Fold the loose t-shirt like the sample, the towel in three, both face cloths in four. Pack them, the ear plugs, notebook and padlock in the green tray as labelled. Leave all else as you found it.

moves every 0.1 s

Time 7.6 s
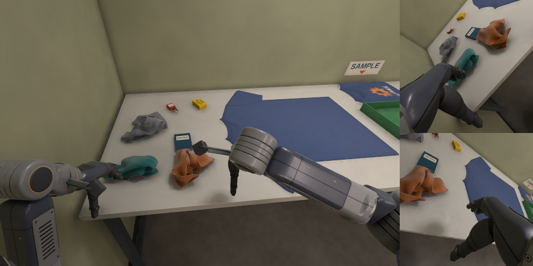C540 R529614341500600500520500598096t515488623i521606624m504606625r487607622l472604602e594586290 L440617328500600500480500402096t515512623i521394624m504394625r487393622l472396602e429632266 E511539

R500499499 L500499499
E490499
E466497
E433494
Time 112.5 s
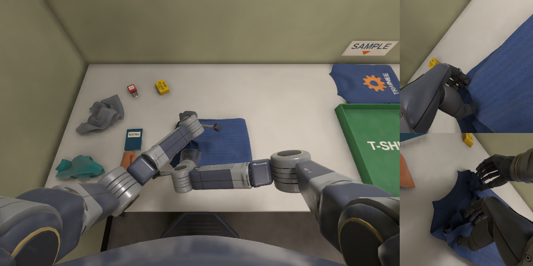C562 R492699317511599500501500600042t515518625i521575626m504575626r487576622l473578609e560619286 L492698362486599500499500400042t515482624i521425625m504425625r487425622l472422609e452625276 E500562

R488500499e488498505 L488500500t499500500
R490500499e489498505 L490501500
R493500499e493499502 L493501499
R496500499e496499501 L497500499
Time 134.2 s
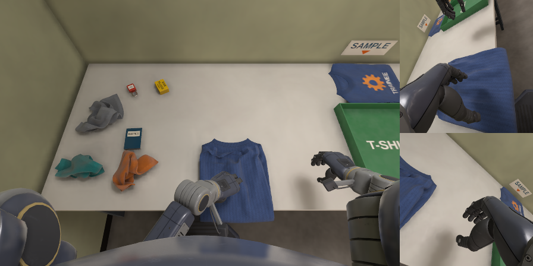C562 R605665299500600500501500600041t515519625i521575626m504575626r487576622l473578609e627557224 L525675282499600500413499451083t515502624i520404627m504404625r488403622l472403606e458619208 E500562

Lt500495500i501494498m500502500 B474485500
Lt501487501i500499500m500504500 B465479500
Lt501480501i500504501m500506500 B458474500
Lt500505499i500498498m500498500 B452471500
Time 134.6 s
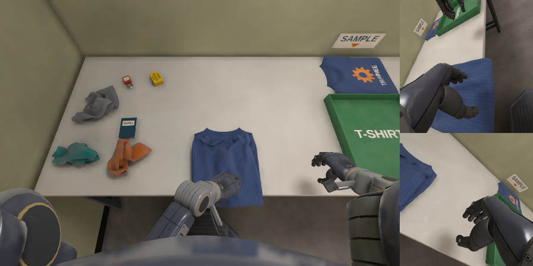C562 R605665299500600500501500600041t515519625i521575626m504575626r487576622l473578609e625557226 L525675282499600500413499451066t516488625i521405627m504409625r488403622l472403606e457619210 E500562

Lt500512499i500496498 B447469500
B445467500
Lt500505500 B446467500
B448469500
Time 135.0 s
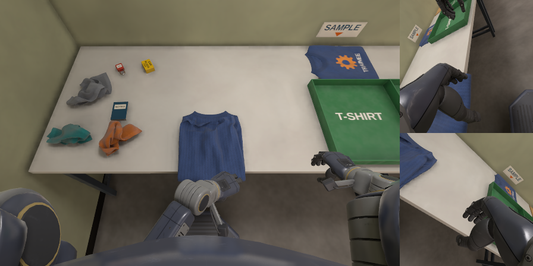C562 R604665300500600500501500600041t515519625i521575626m504575626r487576622l473578609e625557228 L524675283499600500413499451083t515502625i520405627m504404625r488403622l472403606e456619212 E500562

Li501494498 B452472500
Lt500491501i500495499m500502500 B458475500
Lt500482501i500501500m500505500 B465479500
Lt501475499i500507501m500507500 B474484500
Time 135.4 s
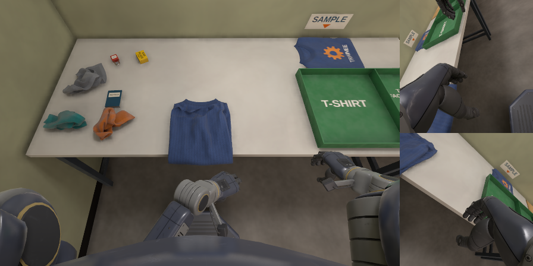C562 R604665300500600501501499600041t515519625i521575626m504575626r487576622l473578609e625557227 L524675283499600500413499451069t515490626i521404627m504407625r488403622l472403606e456619211 E500562

Lt501483499m500505500 B484490500
Lt500517499i500496498m500495500 B493496500
Li500495498
Lm500495500
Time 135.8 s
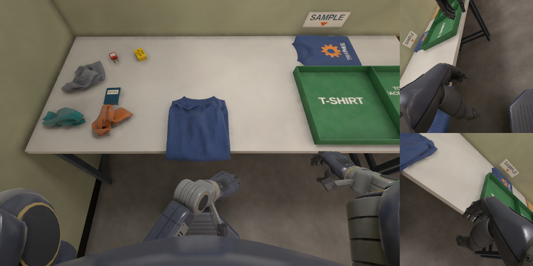C562 R604665300500600500501500600041t515519625i521575626m504575626r487576622l473578609e626557225 L524675283499600500413499451079t515499625i521404626m504405625r488403622l472403606e457619208 E500562

hold
hold
hold
hold
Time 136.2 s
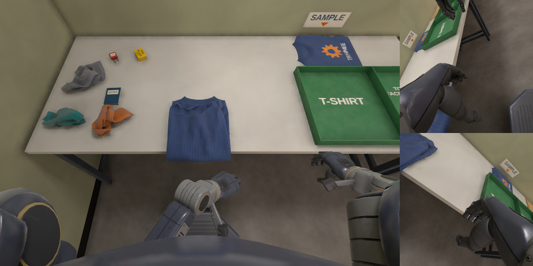C562 R604665300500600500501500600041t515519625i521575626m504575626r487576622l473578609e626557225 L524675283499600500413499451083t515502625i521404626m504404625r488403622l472403606e458619209 E500562

hold
hold
hold
R499504500e500504500 L499504500e500505500
